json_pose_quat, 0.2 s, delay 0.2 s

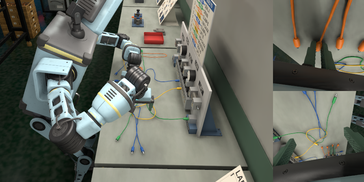R 406 -342 239, 0 34 -94, -100 1 0, 110. L 357 56 19, -18 -47 -86, 94 -35 -1, 13. Base. Camera 393 -1113 912, 1 80 -60, 100 0 2
{"right": {"position": [0.406, -0.342, 0.239], "rotation": [0.120, -0.694, 0.699, 0.122], "gripper": 0.110}, "left": {"position": [0.357, 0.056, 0.019], "rotation": [0.147, 0.793, 0.550, -0.218], "gripper": 0.013}, "base": [0.000, 0.000, 0.000]}

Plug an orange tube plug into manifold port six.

{"left": {"position": [0.382, 0.062, 0.063], "rotation": [0.168, 0.734, 0.626, -0.201], "gripper": 0.000}}
